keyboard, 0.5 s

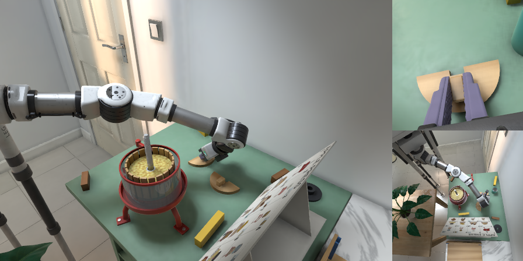R 18 615 761, -41 75 53, 79 0 62, 15. Base. Camera 646, -1 55 83, 100 2 0

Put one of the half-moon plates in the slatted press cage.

> a7 r39 e9 x8
